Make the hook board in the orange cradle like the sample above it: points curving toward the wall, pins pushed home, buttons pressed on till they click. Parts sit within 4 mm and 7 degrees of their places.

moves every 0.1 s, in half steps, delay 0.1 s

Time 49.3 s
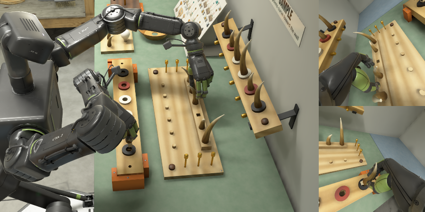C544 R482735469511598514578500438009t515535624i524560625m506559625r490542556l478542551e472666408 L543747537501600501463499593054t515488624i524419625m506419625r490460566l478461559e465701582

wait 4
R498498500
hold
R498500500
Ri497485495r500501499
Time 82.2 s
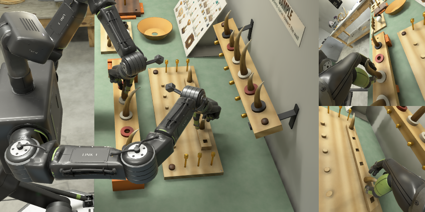C544 R547754502500600498563501578038t515520624i524574625m506573625r490540566l478539559e493708418 L477740530497600502545503411011t514467624i524441625m506441625r490457556l478458551e448655554

L498512500e506502490
L498506500
Lt504480493m500511495
Lt504479492i497514494
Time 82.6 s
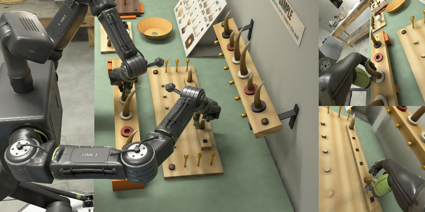C544 R547754502500600499563501578038t515520624i524574625m506573625r490540566l478539559e493708418 L477743530497600502546503411011t514467624i524441625m506441625r490457556l478458551e449655552

hold
Rt500506500i500495500m500495500 Lt503484494i498511496m500509496
Rt500512500i500489500m500489500 Lt501494499i499504499m500503499
R498500500t500511500i500489500m500489500 Lt500501500i500499500m500499500
Rt500511500i500489500m500489500 L498500500t500503500i500497500m500497500
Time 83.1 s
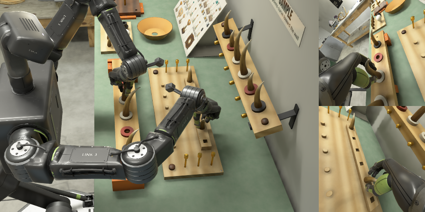C544 R547754502500600499563501578023t515528624i524566625m506566625r490540566l478539559e493708418 L477743530497600502546503411012t514468624i524441625m506440625r490457556l478458551e449655552

R498500500t500507498i499496499m500497499r500500499 L498498500t500505500i500495500m500495500
R498500500t500502500i500496500m500497500r499500500 L498496500t501513500i500486500m500486500r500500503l500502504
Rt501510497i499495499m500494498r500500499 L498494498t501510500i500488500m500488500r500501504l500501503
R498500498t502524491i498488496m500487495r500500497l501500498 L498492498t501506500i500493500m500493500r500502507l501502505
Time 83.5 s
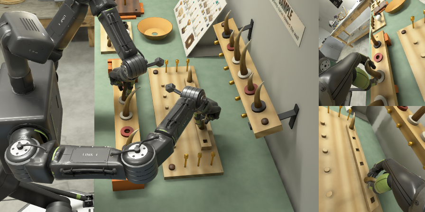C544 R547755502500600499563501578011t515534624i524559625m506560625r490540566l478539559e493708418 L477743530497600502546503411032t514477624i524430626m506430625r490457558l478459553e449655552

R498502498t505536481i497482492m499482490 L498490500r499501504l500500503
R496504498t504532484i497485493m499483491r500500497l501500497 L498484500r499499503l500500503
Rt503530486i497487495m499481491r500500497 L498474500r500500502l500500502e496500510
Rt503527487i497489496m500481491l501500498 L498446500r500500502e482494514
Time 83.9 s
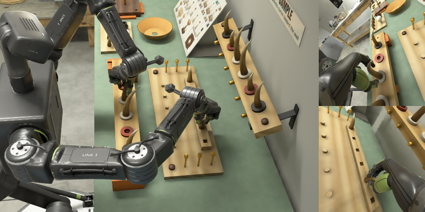C544 R547755502501600499563500578006t515537623i524555624m505561625r490540562l479539556e493708418 L477740530497600502546503411039t515480624i524426626m506426625r490458563l478460557e448654553

Rt503525488i497490496m500482491r500500497l500500498 L498420500l501500501
R498504498498500502500t503523490i498492496m501486493l500500498 L498406498r500501501l501500501
Rt502520492i498493497m501487494r500501497l500500498 L500406500502502500500r500501501
Rt502518493l500501498 L512422508500516500500l500501501
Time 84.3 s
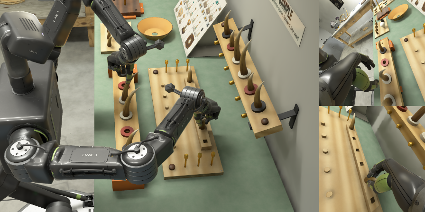C544 R547755502501600499562500578006t515537623i524556624m505561626r490540559l479539554e493708418 L477723530497600502546503411039t515480624i524426626m506426625r490459565l479460559e441651555

Rt502517494i498493498 L526442515498534500500r500500501
Rt502517494i498494498m500487495r500501499l500501499 L539474525498550500500
Rt502517494l500501499 L545502531498560500500
Rt502516494m500488495r500501499 L549516533498566500500e503520546
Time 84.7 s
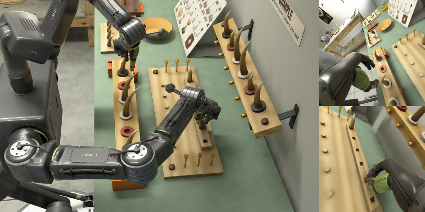C544 R547755502501600499563500578007t515536624i524556625m506561626r490541557l478541552e493708418 L484713534497600502518502402039t515480624i524426626m506426625r490460566l478461559e438651560

Rr499501499l500501499 L551520533498568500500e503526554
Ri498495498m500488494r499501499 L549522533498566500500e506536564
Rr500501499 L549524533498566498500
L551524533498568498500
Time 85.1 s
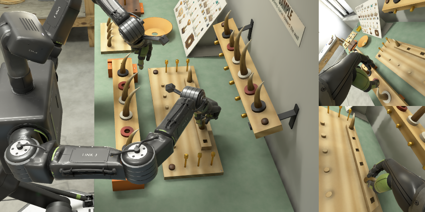C544 R547755502501600499563500578007t515536624i524556624m506561626r490542556l478542551e493708418 L495718542497600501469500405039t515480624i524426626m506426625r490460566l478461559e439657572

R496502498t502517493i499494498m499486493r500501500 L551522533498568498500
R496490498t502518493m499485493 L549522533498566498500
R496470498t502519493i498493498e498482504 L549524533498566498500e484550560
R498444498t501517494i498494498e496470506 L551524533498568498500e483552554
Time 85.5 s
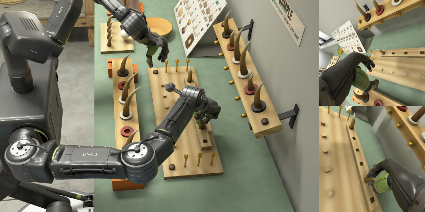C544 R547754502500600498562501578007t515536624i524556624m505561626r490543556l478542551e493708418 L507723550497600502427499432039t515480624i524426626m506426625r490460566l478461559e438667586

R492428500500496500500t501513496i499496499m500487494e494466508 L549522531498568498500e487554550
R474422513500486500500t501512496m501488494 L549522531498566498500e491556544
R457424525500474502500i499496499m501489495 L551522531498566498500e495556538
R439430538500462502500t500511496i499497499m500490495 L551524533498568498500e503554530
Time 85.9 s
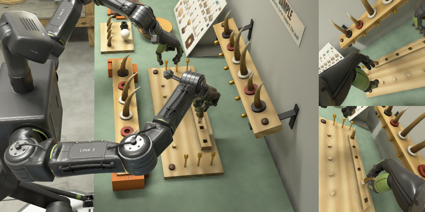C544 R543739504500600499557501582007t516536624i524556625m506560625r490543556l478542551e492701419 L518728557498600502403498476039t515480624i524426626m506426625r490460566l478461559e435678597

R427432546500454500500 L551524533498568498500e509548522
R419434550500450500500t500509497 L551524531498566498500
R415436550500448502500t500511497 L553524531498566498500
R411446554502446502500t501514495i499495498m500488494 L551530531498566498500
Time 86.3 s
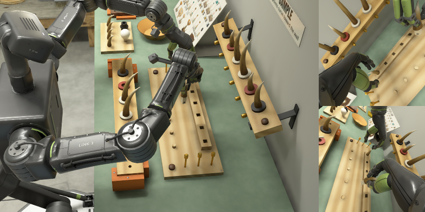C544 R527724515501600498525501597007t515536624i524556625m505560625r490543556l478542551e492696425 L529734565498600502403498526039t515480624i524426626m506426625r490460566l478461559e437689601

R409458558502442502500t501515495 L547538529498562496500
R405478558500440502500t501516494i499495498m500487494 L533550519498542496500
R402496561500440500500e488496568 L516556510500522498500
R402516561502442500500e482482562 L504550502502510498500
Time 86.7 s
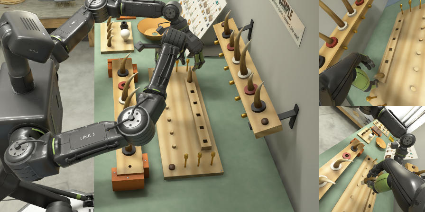C544 R507718529500600499480501598007t516536624i524556625m506560625r490543556l478542551e490695438 L539744570499600501420499560039t515480624i524426626m506426625r490460566l478461559e447699600

R403530556502442500500e478482563 L498536496e504510502
R409540554502444502500t500514495m500487493e478494569 L496518496
R415546552500448502500e476510575
R425548548500454500500e476522573
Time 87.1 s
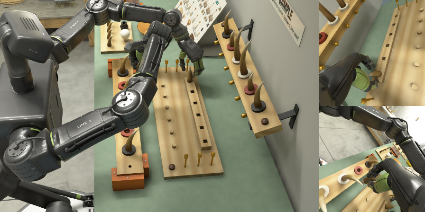C544 R487725542500600500441501581007t516536624i524556625m506560626r490543556l478542551e486692452 L539750570500600502422499562039t515480624i524426626m506426625r490460566l478461559e448702600

R435548540502460500500 L500498498
R457542523502474500500
R476532511500488500500
R490518502500496500500
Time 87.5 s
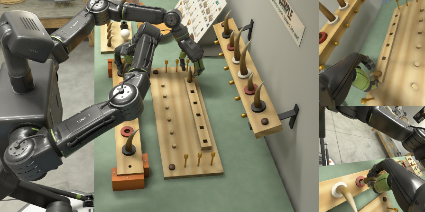C544 R476735550501600500423501563007t516536624i524556625m506560626r490543556l478542551e482698464 L539751570500600501422499562039t515480624i524426626m506426625r490460566l478461559e448702600

hold
hold
hold
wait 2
R498498494
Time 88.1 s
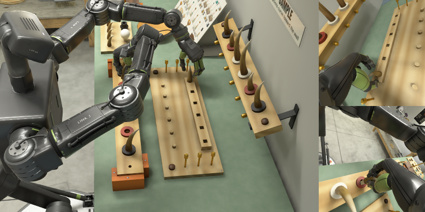C544 R475737550501600500422501563007t516536624i524556625m506560626r490543556l478542551e482699465 L539751570500600502422499562039t515480624i524426626m506426625r490460566l478461559e448702600

hold
hold
hold
R500496496506496506500 L498504496
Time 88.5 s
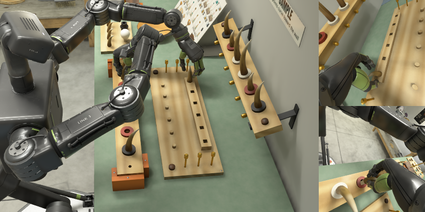C544 R475737550501600500422501563007t516536624i524556625m506560626r490543556l478542551e483699465 L539751570500600502422499562039t515480624i524426626m506426625r490460566l478461559e448702600

R502496496510494510500 L498510492500500502500
R504496494510492512500 L500514494
R502496494510492512500 L500514496
Rm499486492
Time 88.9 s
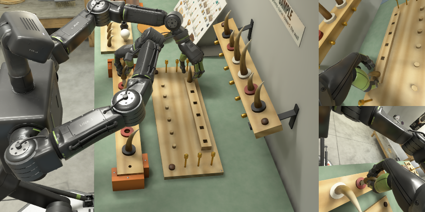C544 R475737549493600506419491558007t516536624i524556625m506560626r490543556l478542551e484702464 L539753570499600502422498562039t515480624i524426626m506426625r490460566l478461559e448703599

R498498496
R496502496 L496496498
R498508498
R498510498
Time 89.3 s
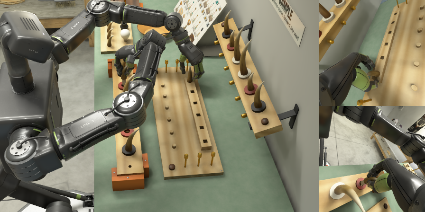C544 R475737549491599508419489558007t516536624i524556625m506560625r490543556l478542551e485704463 L539754570499600501422499562039t515480624i524426626m506426625r490460566l478461559e448704600

R498508498t500516494m499485492
hold
hold
hold
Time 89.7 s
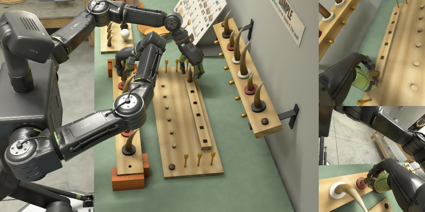C544 R475739549491599508419489558006t516536624i524556625m504559625r490543556l478542551e485705463 L539754570499600501422499562039t515480624i524426626m506426625r490460566l478461559e448704600

Rt500517494i498494498
hold
L500496496
hold
Rt499513496i499495499m502487493
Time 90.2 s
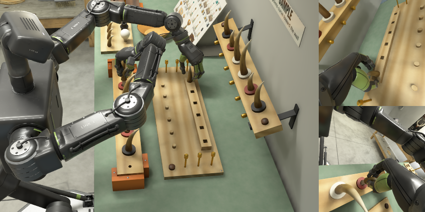C544 R475739549491599508419489558006t516537624i523556625m504559625r490543556l478542551e485705463 L539754570499600502422499562039t515480624i524426626m506426625r490460566l478461559e448703599

Rt498509497i500497499m502489494
hold
R498500496t499509497i500499499m500491495
R498502496502500502500t499509497i499500500m499492496
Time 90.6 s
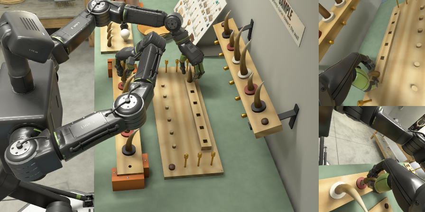C544 R475739550491599508419489558007t515535624i524555625m506559625r490543556l478542551e485705463 L539754569499600501422499562039t515480624i524426626m506426625r490460566l478461559e449703599

R498506494504502502500m499490495
R498508496t500511497i499498500
R498508496i499497499m500489495
R498508498t500512496
